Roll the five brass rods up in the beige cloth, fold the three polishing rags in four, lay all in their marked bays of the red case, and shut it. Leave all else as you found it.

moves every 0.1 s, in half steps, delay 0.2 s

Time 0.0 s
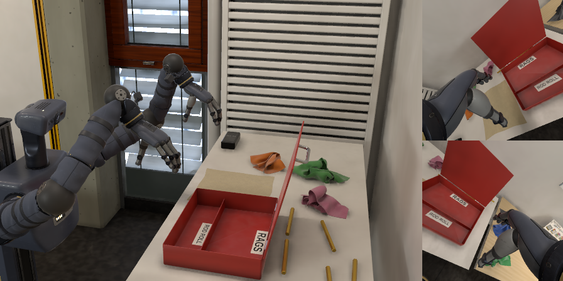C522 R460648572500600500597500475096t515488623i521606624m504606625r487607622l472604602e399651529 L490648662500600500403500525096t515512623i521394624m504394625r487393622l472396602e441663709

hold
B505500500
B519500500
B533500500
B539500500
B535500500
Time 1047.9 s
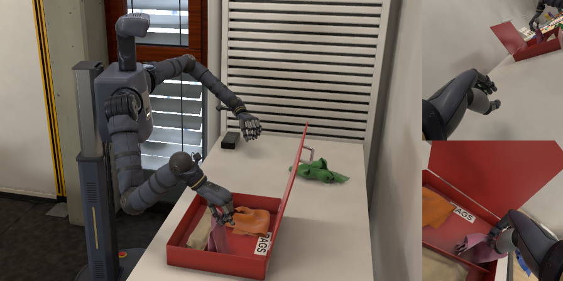C522 R508699580511599501596489474001t512533625i519547624m505549626r488547622l472588609e433706621 L543709774513583445458555572021t515472625i521436626m504435626r487436621l472433610e471641850

R518514495499500503500
R524512493499500503500
R526510492501500502500
R527510494501500502500
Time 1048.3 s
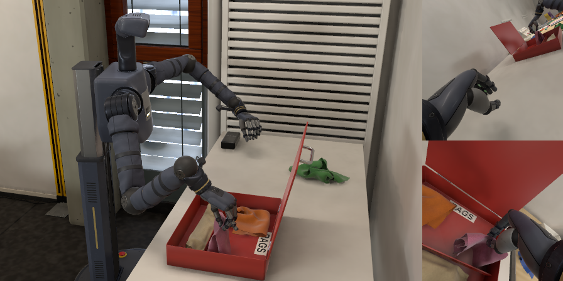C522 R511703580509600501596491474001t512533625i519547624m505550626r488547622l472588609e434706621 L543709774513583445458555572021t515472625i521436626m504435626r487436621l472433610e471641850

R527510494499500503500
R524514493499500503500
R519514494501500502500
R520516495501500502500
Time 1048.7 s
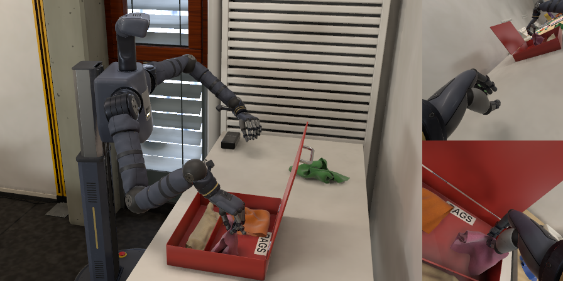C522 R516705578507600502596494474001t512533625i519547624m505549626r488547622l472588609e438704620 L543709774513583445458555572021t515472625i521436626m504435626r487436621l472433610e471641850

R520516495
R520516495501500502500
R518518495
R516518496499500503500
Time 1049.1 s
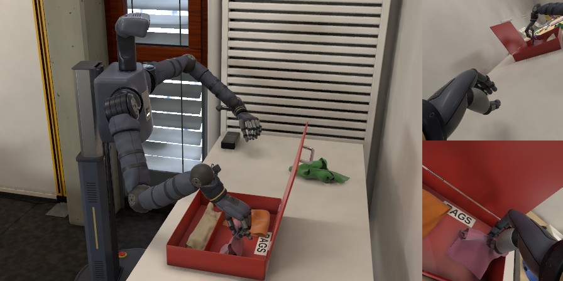C522 R521709577506600503596495474001t512533625i519547624m505549626r488547622l472588609e440703620 L543709774513583445458555572021t515472625i521436626m504435626r487436621l472433610e471641850

R516520496
R514520497
R512522498
R512522498
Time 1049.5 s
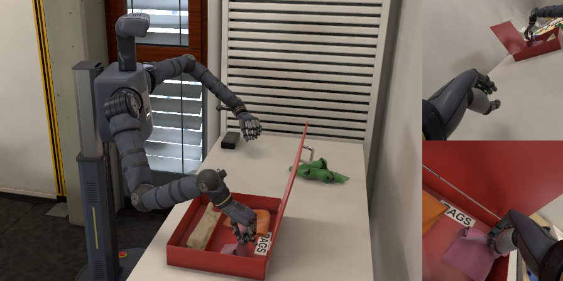C522 R525713576504600503597497474001t512533625i519547624m505549626r488547622l472588609e443702620 L543709774513583445458555572021t515472625i521436626m504435626r487436621l472433610e471641850

R511522499
R508524498
R506526499
R504526500
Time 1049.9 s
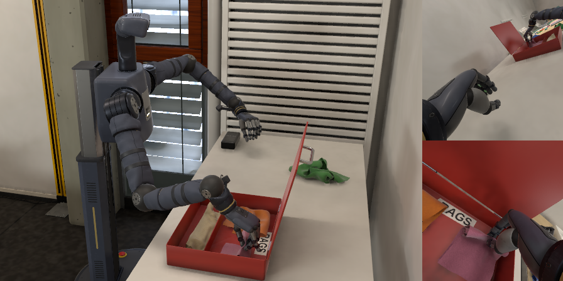C522 R527718575504600503597497474001t512533625i519547624m505549626r488547622l472588609e443703621 L543709774513583445458555572021t515472625i521436626m504435626r487436621l472433610e471641850

R502524499
R499526498499500498500
R499526498
R500520500
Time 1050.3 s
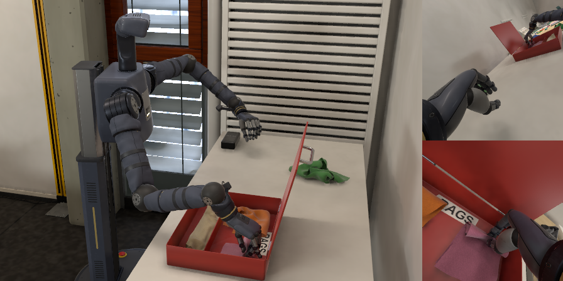C522 R528724575504600503597496474001t512533625i519547624m505549626r488547622l472588609e443704622 L543709774513583445458555572021t515472625i521436626m504435626r487436621l472433610e471641850

R501514502501500497500
R500508500
R500504500
hold
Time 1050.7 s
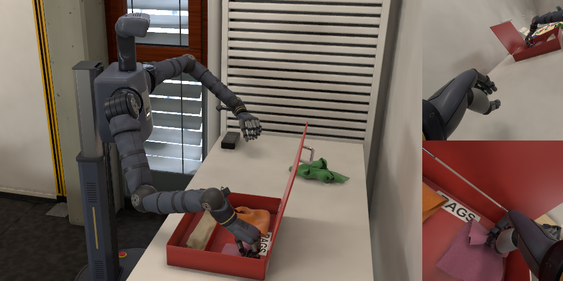C522 R528728575506600503597495474001t512533625i519547624m505549626r488547622l472588609e442705623 L543709774513583445458555572021t515472625i521436626m504435626r487436621l472433610e471641850

hold
R498490501499500498500
R497476502498500497500
R492464502499500494500
R488454502498500492500
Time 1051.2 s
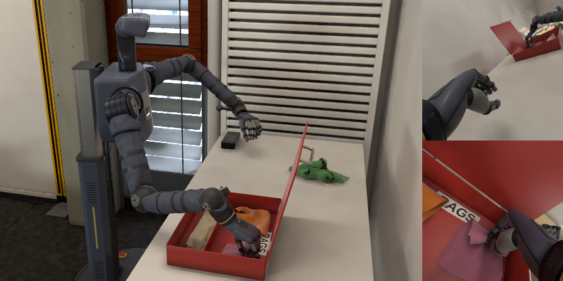C522 R528727575507600502596494474001t512533625i519547624m505549626r488547622l472588609e442705624 L543709774513583445458555572021t515472625i521436626m504435626r487436621l472433610e471641850

R486452503498500492500
R483454503498500492500
R480458505499500489500
R474460508499502489500
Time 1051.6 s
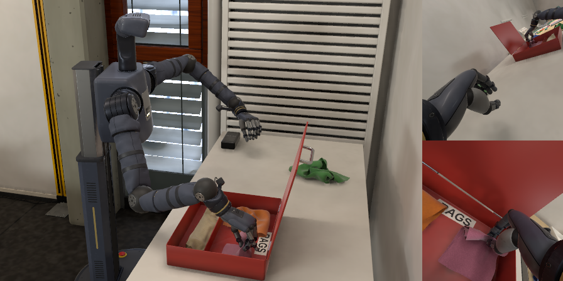C522 R525717576513599500596488474001t512533625i519547624m505550626r488547622l472588609e440706623 L543709774513583445458555572021t515472625i521436626m504435626r487436621l472433610e471641850

R470462508497502490500
R466462508497500490500
R464466509499500489500
R464470509499500489500
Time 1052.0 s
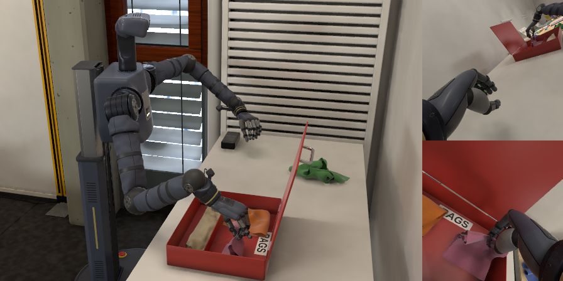C522 R520708577521598498594479474001t512533625i519547624m505550626r488547622l472588609e436708624 L543709774513583445458555572021t515472625i521436626m504435626r487436621l472433610e471641850

R460472511498500492500
R458474510499500494500
R456480511499500494500
R458488510
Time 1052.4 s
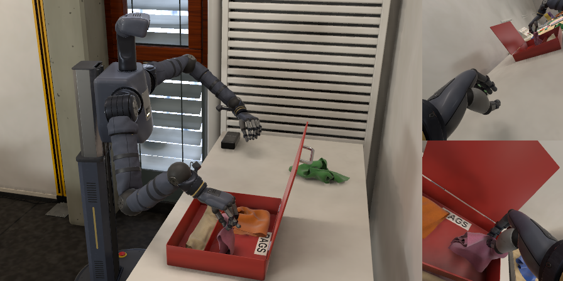C522 R511701579528596496593472474001t512533624i519547624m505550627r488547622l472588609e430710626 L543709774513583445458555572021t515472625i521436626m504435626r487436621l472433610e471641850

R465494511
R474498508
R486498503
R496500500
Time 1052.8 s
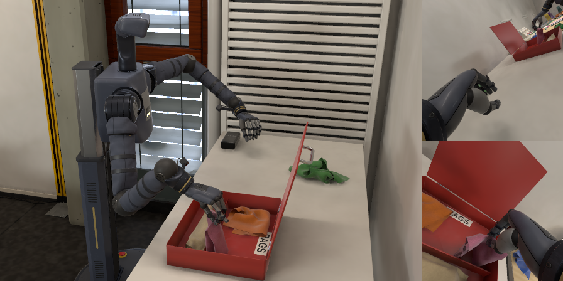C522 R503699582530595495592470474001t512533624i519547624m505550627r488547622l472588609e425712629 L543709774513583445458555572021t515472625i521436626m504435626r487436621l472433610e471641850

hold
hold
hold
hold
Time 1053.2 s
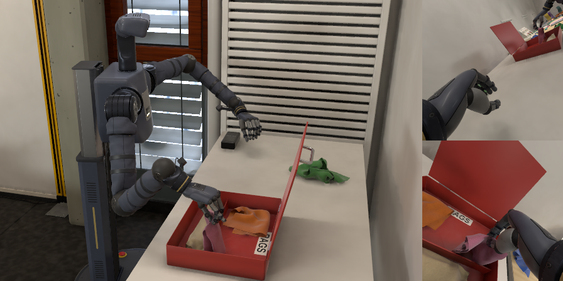C522 R502699582530595496592470474001t512533624i519547624m505550627r488547622l472588609e424713629 L543709774513583445458555572021t515472625i521436626m504435626r487436621l472433610e471641850

hold
R504506500
R510512497501500502500
R518518495503500505500
R522522494501500506500
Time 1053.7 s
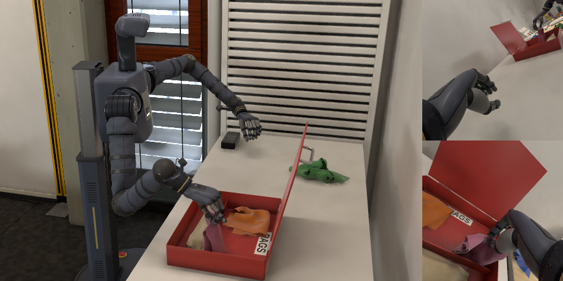C522 R503699582530595496592470474001t512533624i519547624m505550627r488547622l472588609e424713629 L543709774513583445458555572021t515472625i521436626m504435626r487436621l472433610e471641850

R527522494501500506500
R528520493502500508500
R526520492502498508500
R526520492501500506500
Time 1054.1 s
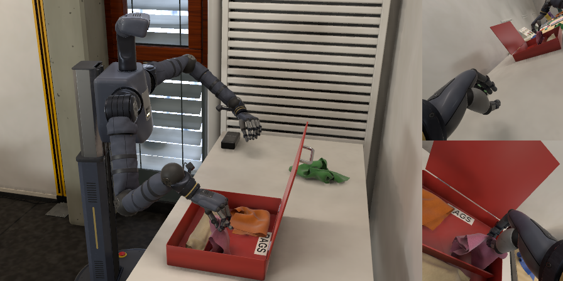C522 R508704581525597497593475474001t512533625i519547624m505550627r488547622l472588609e426712628 L543709774513583445458555572021t515472625i521436626m504435626r487436621l472433610e471641850

R528520493501500506500
R527522494501500506500
R526520492501500506500
R527522494501500506500
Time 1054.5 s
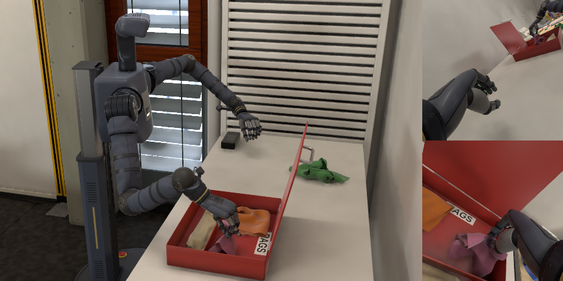C522 R513709579519598499595481474001t512533625i519547624m505550627r488547622l472588609e430710626 L543709774513583445458555572021t515472625i521436626m504435626r487436621l472433610e471641850

R527522494500500504500
R524522493500500504500
R524522493500500504500
R524524493
